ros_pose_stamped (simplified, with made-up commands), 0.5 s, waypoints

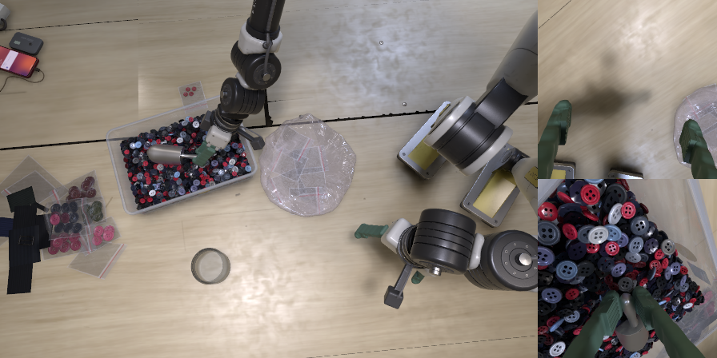R 460 -544 69, 50 -21 -84, 80 47 37, 15. L 390 -59 231, -1 0 -100, 0 -100 0, 124. Camera 583 -208 1021, -19 -17 -97, -64 77 -1
right_pose: {position: {x: 0.4600, y: -0.5441, z: 0.0692}, orientation: {x: 0.511, y: 0.811, z: 0.049, w: 0.280}}
right_gripper: {position: 0.0145}
left_pose: {position: {x: 0.3900, y: -0.0588, z: 0.2310}, orientation: {x: -1.000, y: 0.000, z: 0.003, w: 0.001}}
left_gripper: {position: 0.1240}

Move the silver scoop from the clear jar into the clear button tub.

right_pose: {position: {x: 0.4542, y: -0.5422, z: 0.0810}, orientation: {x: 0.512, y: 0.811, z: 0.049, w: 0.279}}
right_gripper: {position: 0.0321}
left_pose: {position: {x: 0.3900, y: -0.0587, z: 0.2310}, orientation: {x: -1.000, y: 0.000, z: 0.003, w: 0.001}}
